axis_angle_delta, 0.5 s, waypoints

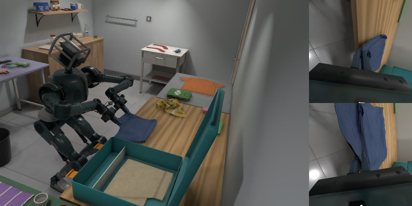R 477 -74 809, 76 20 -62, 63 0 77, 7. L 472 81 809, 76 -3 -64, 62 -25 75, 6. Base. Camera 1092 -1257 1646, -27 85 -45, 93 34 9

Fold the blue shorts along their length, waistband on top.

right position: 2.1 0.0 6.0; rotation: 0.10 0.99 0.00 4.5; gripper: 0.8
left position: 2.2 -0.2 5.9; rotation: 0.06 1.00 0.00 4.1; gripper: 0.4
base: 0.0 0.0 0.0
